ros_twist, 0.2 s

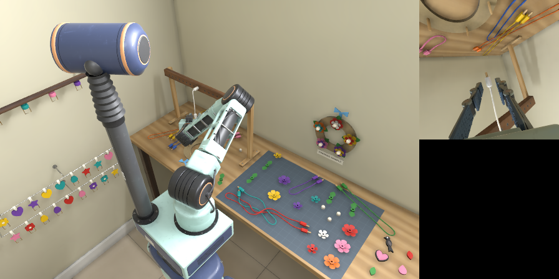R 485 511 193, 73 61 -30, -64 77 0, 36. Base. Camera -325 -507 1123, 51 57 -65, 71 -70 -7

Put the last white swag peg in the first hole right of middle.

twist: {linear: {x: 0.023, y: 0.020, z: -0.008}, angular: {x: 0.00, y: 0.00, z: 0.00}}
gripper: {position: 0.036}
cmd_vel: {linear: {x: 0.000, y: 0.000}, angular: {z: 0.00}}
